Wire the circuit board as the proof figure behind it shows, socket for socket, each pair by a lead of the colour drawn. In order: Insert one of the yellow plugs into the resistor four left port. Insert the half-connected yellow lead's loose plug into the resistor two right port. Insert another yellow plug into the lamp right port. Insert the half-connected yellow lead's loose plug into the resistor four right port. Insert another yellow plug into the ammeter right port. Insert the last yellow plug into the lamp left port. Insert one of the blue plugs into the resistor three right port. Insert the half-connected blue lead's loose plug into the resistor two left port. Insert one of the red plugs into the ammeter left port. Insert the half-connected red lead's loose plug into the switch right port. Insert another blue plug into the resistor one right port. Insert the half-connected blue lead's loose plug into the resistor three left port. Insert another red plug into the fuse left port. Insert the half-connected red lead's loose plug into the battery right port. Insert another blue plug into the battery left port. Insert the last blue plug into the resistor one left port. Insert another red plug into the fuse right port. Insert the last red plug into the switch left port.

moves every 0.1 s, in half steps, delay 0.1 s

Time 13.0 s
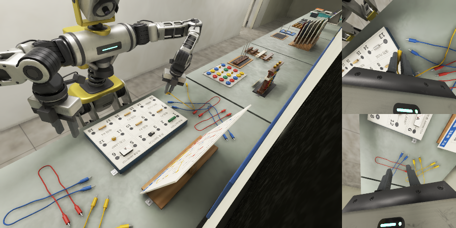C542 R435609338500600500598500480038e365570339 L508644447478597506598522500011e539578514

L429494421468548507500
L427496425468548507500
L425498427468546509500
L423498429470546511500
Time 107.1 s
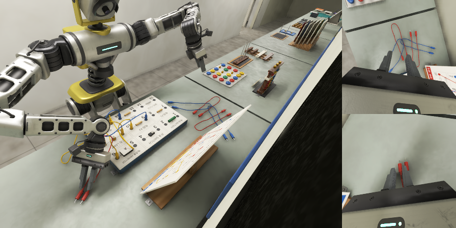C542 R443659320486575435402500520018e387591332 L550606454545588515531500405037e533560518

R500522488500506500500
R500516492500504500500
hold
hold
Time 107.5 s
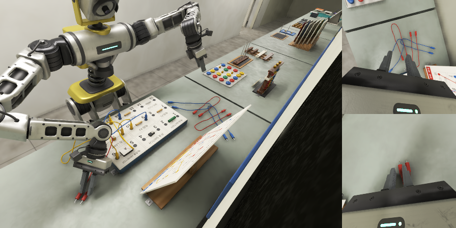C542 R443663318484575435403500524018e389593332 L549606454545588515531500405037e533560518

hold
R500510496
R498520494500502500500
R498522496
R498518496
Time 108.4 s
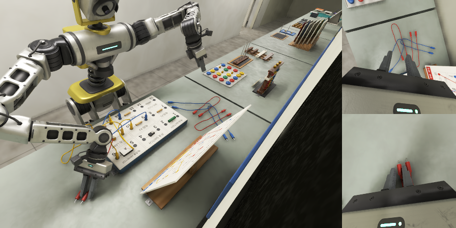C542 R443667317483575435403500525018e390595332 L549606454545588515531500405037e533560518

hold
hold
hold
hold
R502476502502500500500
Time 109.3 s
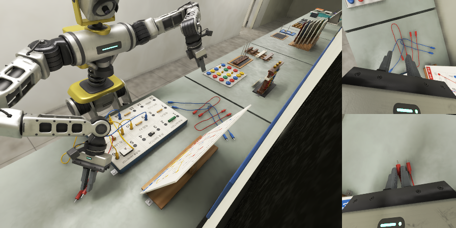C542 R445654320485581443404501526011e387591332 L549606454545588515531500405037e533560518

R538430555553506484500e492464500 Le500498500
R540446560555508482500
R542458564555508480500
R542466566555508480500
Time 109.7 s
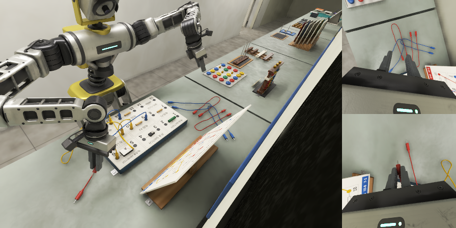C542 R453640332494597478405501532011e385584332 L549606454545588515531500405037e533560518

R544472566555508480500
R546478568553508480500
R545482570553508478500
R545486572553508478500
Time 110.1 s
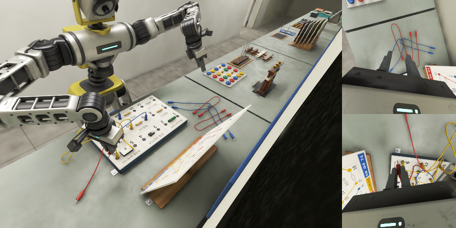C542 R462634346509598517407502538011e385584332 L549606454545588515531500405037e533560518

R545492572553508478500
R547502574553508476500
R547516574553508476500
R540544562543506480500
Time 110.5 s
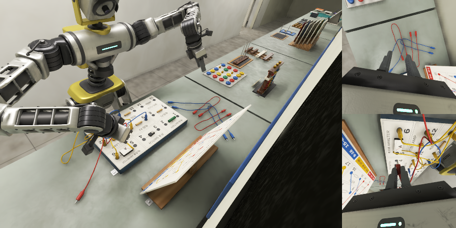C542 R472633362526581552410501544011e386590332 L549606454545588515531500405037e533560518

R528570547531504485500e508544506
R515574527516502493500
R504564508
R500542500
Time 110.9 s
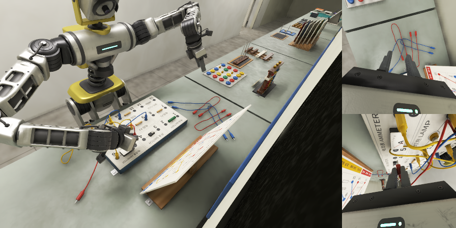C542 R478646370534567566411500546011e387599333 L549606454545588515531500405037e533560518

R500522500
R500508500
hold
hold
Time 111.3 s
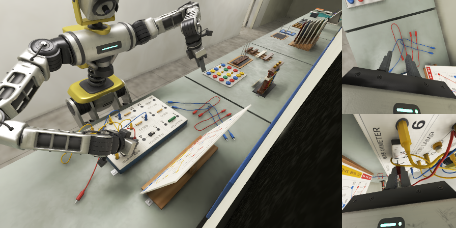C542 R478651370534567566411500546011e388601334 L549606454545588515531500405037e533560518

R498476496498496500500
R500450488496490500500
R501440470486476501500
R500446454476460503500
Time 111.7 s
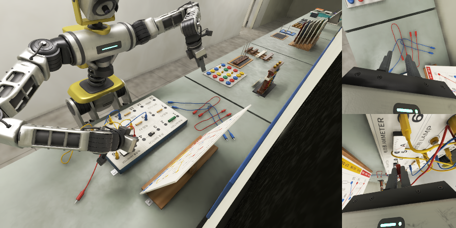C542 R478644368531569566409501541011e388599333 L549606454545588515531500405037e533560518

R498460446472452503500
R498478446470450501500
R496492446470452499500
R496500448470452497500
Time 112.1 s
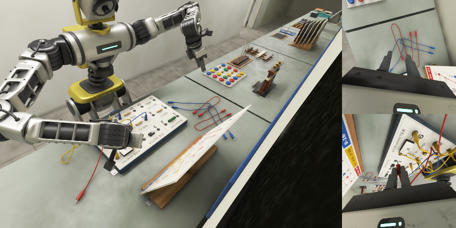C542 R477637357508582557400506507011e399593332 L549606454545588515531500405037e533560518

R498506450472452495500
R500508450472450493500
R500510450472452489500
R498512450472452487500
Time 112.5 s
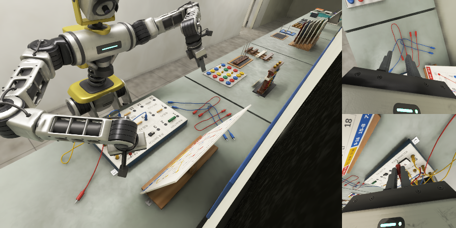C542 R477638346495592539405508470011e407590333 L549606454545588515531500405037e533560518

R500514452473452485500
R502516454475452483500
R502518456477452481500
R502520456477452481500
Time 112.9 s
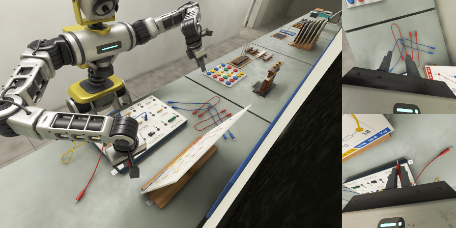C542 R477641335496598519423509437011e408588333 L550606454545588515531500405037e533560518

R502522456477452479500
R502524458479452477500
R501526460481452475500
R503528464483452473500
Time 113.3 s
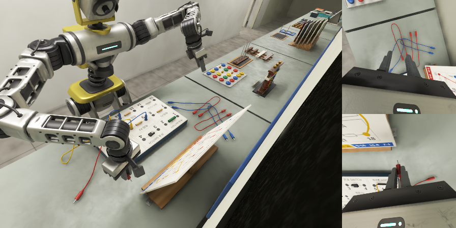C542 R477646326508600503451506413011e402590332 L549606454545588515531500405037e533560518

R503532466485452471500
R503538466487454469500
R501548468489456470500e454518504
R501556474491460472500
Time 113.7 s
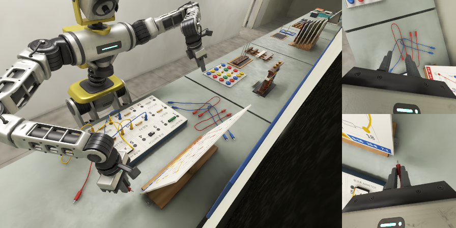C542 R478655318531595499489503401011e390594332 L549606454545588515531500405037e533560518

R501560482493470478500
R500556490497482486500
R500538496498492494500
R500520500
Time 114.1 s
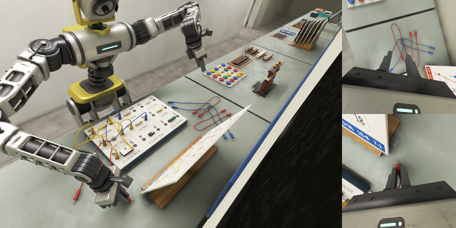C542 R478666316542591502504500400011e387598333 L549606454545588515531500405037e533560518

hold
R500510500500500502510
R500510500500500502505
hold
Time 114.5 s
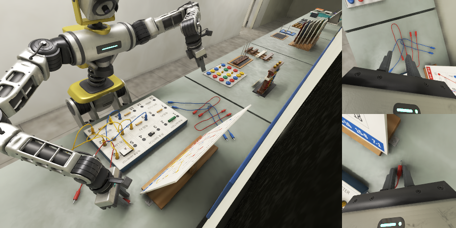C542 R478667315542591502505499400021e387599333 L549606454545588515531500405037e533560518

hold
hold
hold
R500496502500500488500
R498494502501500472500
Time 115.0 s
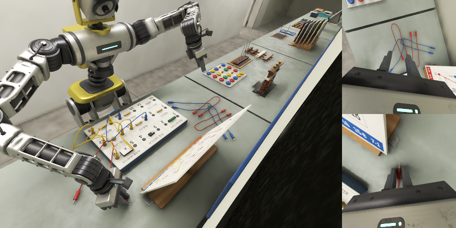C542 R478667315542591501505499400016e387600333 L549606454545588515531500405037e533560518

R496496500503500462500
R498496500504500458500
R498496500502500456500
R496496500502500456500
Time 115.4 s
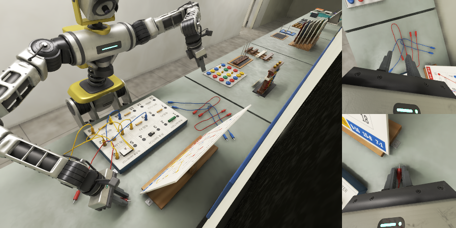C542 R478666316563577503505500400016e378602336 L549606454545588515531500405037e533560518

R498498498501500466500
R498498498501500476500
hold
hold
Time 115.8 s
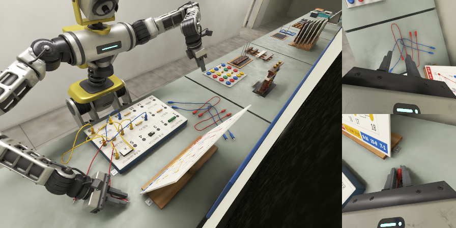C542 R477666316581559504505500400016e371606339 L549606454545588515531500405037e533560518

hold
hold
hold
R496504500
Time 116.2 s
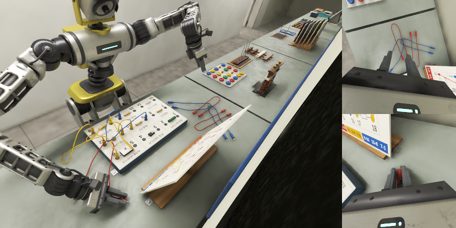C542 R477665316581558504505500400016e370607339 L549606454545588515531500405037e533560518

R490506500500500498500
R488508500
R492506500
R496504498
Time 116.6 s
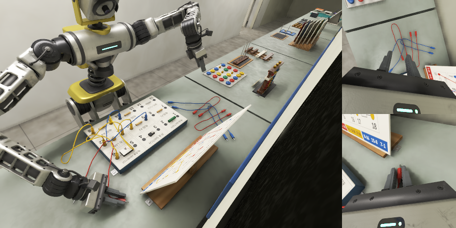C542 R476666316582557504505500400016e369607340 L549606454545588515531500405037e533560518

hold
hold
R498504500
R498504500498500502492
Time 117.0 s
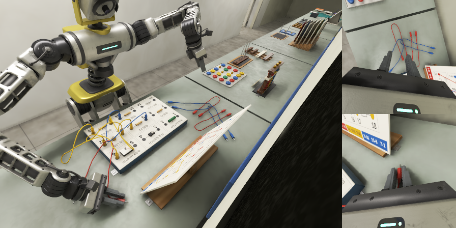C542 R475666315582557504505500400016e369607340 L549606454545588515531500405037e533560518

R498504500498500502492
R498504500500500500494
R498504500500500500494
R498504500500500502495
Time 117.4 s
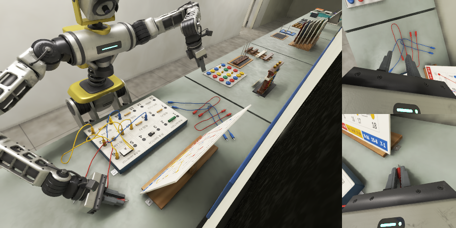C542 R475666315582557503504499400011e369607340 L549606454545588515531500405037e533560518

hold
hold
hold
hold
R498504500500500500510
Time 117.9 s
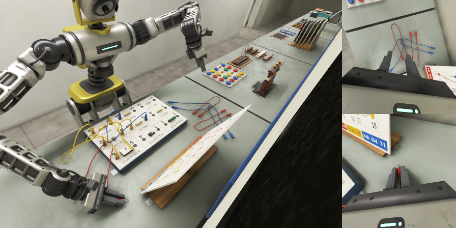C542 R475666315582557503504499400011e369607340 L549606454545588515531500405037e533560518

R498504500500500500505
R500504502
hold
hold
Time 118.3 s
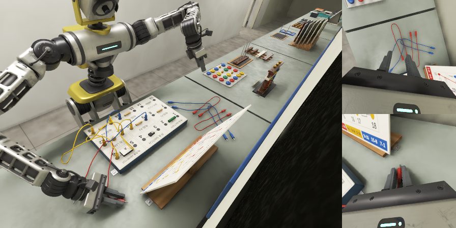C542 R475666315582557503504499400016e369607340 L549606454545588515531500405037e533560518

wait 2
R494500500
R488498500
R488500500
R492504500
hold
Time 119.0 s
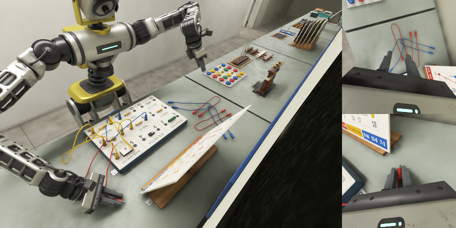C542 R473666315582557503504499400016e367607341 L549606454545588515531500405037e533560518

hold
hold
R498504500500500502492
R498504500500500502492
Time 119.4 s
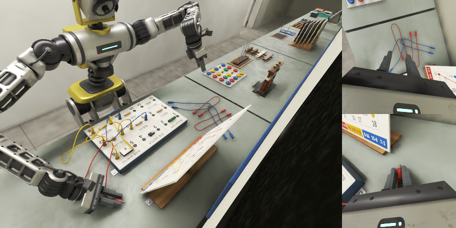C542 R473666315582557503504499400016e367607341 L549606454545588515531500405037e533560518

R498504500500500502492
R498504496500500502494
R498504496500500500494
R498504498500500500495
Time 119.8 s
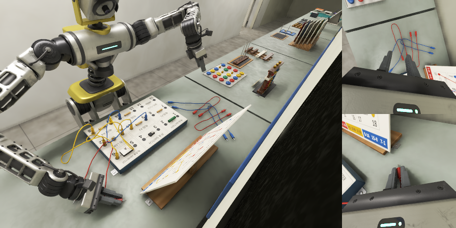C542 R473666315582557503505499400011e367607341 L549606454545588515531500405037e533560518

hold
hold
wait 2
R504478502500496508500
R510452510501492514500
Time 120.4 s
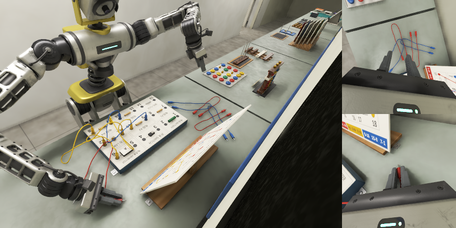C542 R473666315582557503505499400011e367607341 L549606454545588515531500405037e533560518

R523428523503482526500
R529424537505474538500
R532430545504472548500
R530446551502472550500
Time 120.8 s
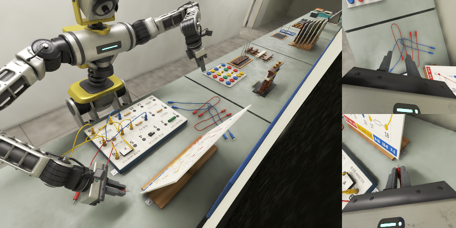C542 R477653320569571514517503401011e372599337 L549606454545588515531500405037e533560518

R526458555498472550500
R522466557496474550500
R518474559492474552500e608462492
R514478561488474552500e604464502
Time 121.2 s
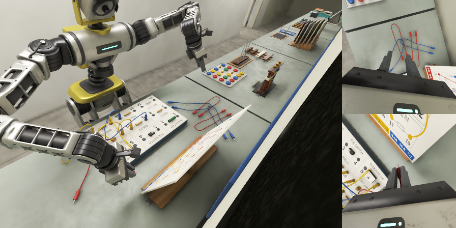C542 R482644331536590524533512406011e392594332 L549606454545588515531500405037e533559518

R508480562484474549500e604466510
R504482564480474547500e599470520
R500486564476474545500e595474526
R498488564472474541500e591470531
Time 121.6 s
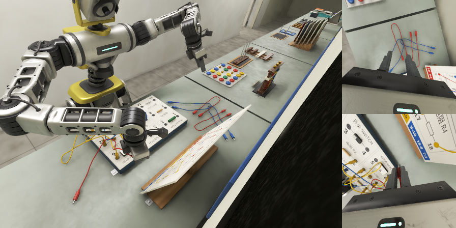C542 R484639344496599516545516412011e414587334 L549606454545588515531500405037e533560518

R492494564469474539500e585458537 Le498500500
R490492564465472535500e580438545
R484498565463470529500e574430553
R480506563463470523500e570432561
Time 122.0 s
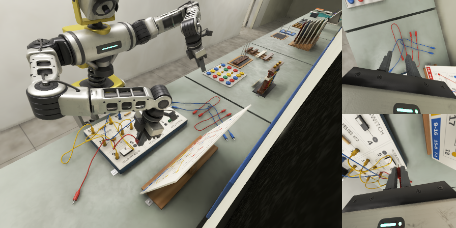C542 R483637358468594489558511419011e433577342 L549606454545588515531500405037e533559518

R476534553467474517500e562472554
R478558541474478511500e549512540
R487568524486486505500e533534523
R496560508e516534509
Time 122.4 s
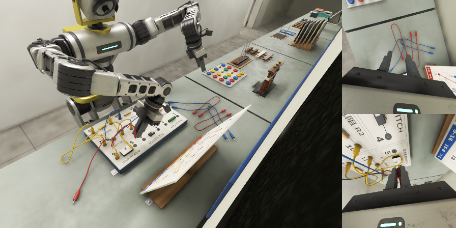C542 R479644370461583460572501431011e446571353 L549606454545588515531500405037e533559518

R500540500e506522502
R502522500
hold
R500502500
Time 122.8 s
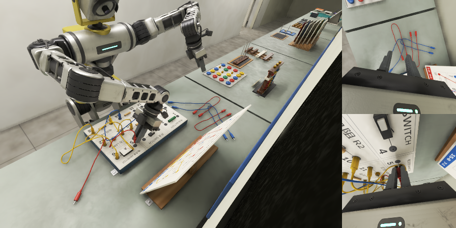C542 R478653371461582457574500433011e448576355 L549606454545588515531500405037e533559518

hold
hold
hold
hold
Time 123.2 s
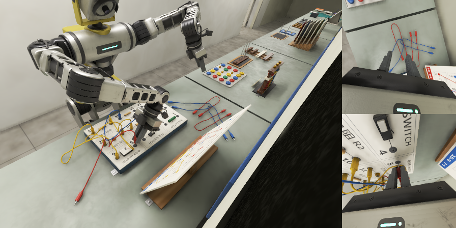C542 R478653371461582457574500433011e448576355 L549606454545588515531500405037e533559518

R498502498
R496504498
R496506498
R498508500
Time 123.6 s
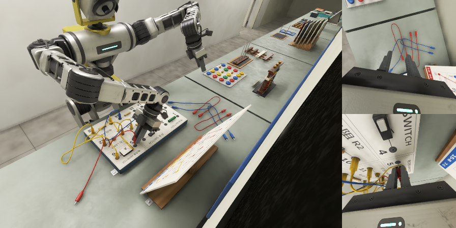C542 R478653370461582457574500433011e448576354 L549606454545588515531500405037e533559518

R500512500
R502512500
R500512500
R498514500
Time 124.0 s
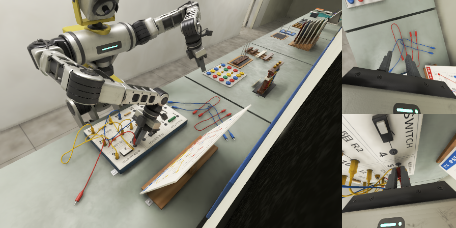C542 R478655370461582457574500433011e449577354 L549606454545588515531500405037e533559518

R498512498
R498512498
R498514498
R498518498
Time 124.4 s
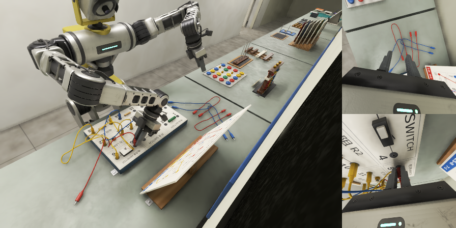C542 R478657370461582457574500433011e449578355 L549606454545588515531500405037e533559518

R498520498
R498518498
R498522498
R498526498
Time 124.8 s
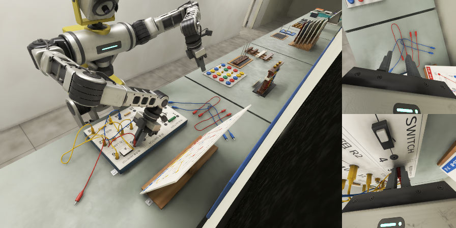C542 R478658370461581457574500433011e449579355 L549606454546588514531500405037e533559518

R500502498500500500500
hold
hold
hold
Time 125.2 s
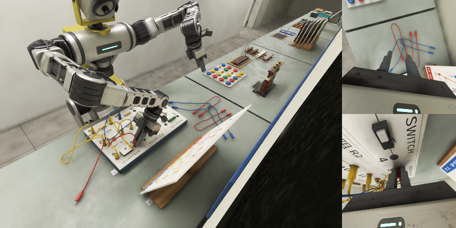C542 R478658370461581457574500433011e449579355 L549606454545588515531500405037e533559518

hold
hold
R500500500
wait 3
R500500500500500500514
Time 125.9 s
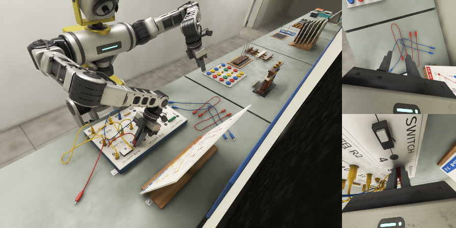C542 R478658370461581457574500433011e449579355 L549606454545588515531500405037e533559518

hold
hold
hold
R506478508
R512452512500502498500
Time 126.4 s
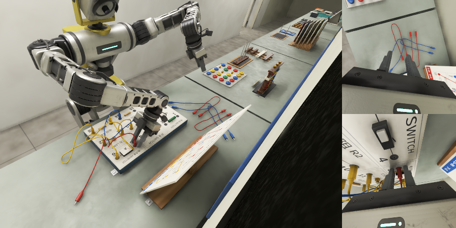C542 R478658370461581457574500433025e449579355 L549606454545588515531500405037e533559518

R508424502494510492500
R495410482489520484500
R480422455481530475500
R466448437477540469500
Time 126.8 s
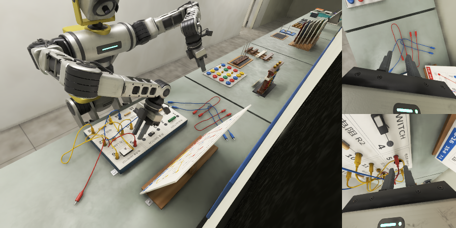C542 R478641369464582456566490426025e444568352 L550606454545588515531500405037e533559518

R463468431475544465500
R462480435475544463500
R462488439475542463500
R462494443475542461503
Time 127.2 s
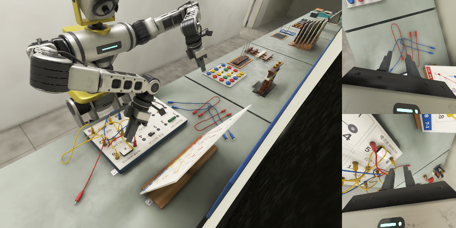C542 R471635356470583452538465415025e433563345 L549606454545588515531500405037e533559518

R462496447477544461500
R464500449479544461500
R466504453479542461500
R464506457478542459503e447500484
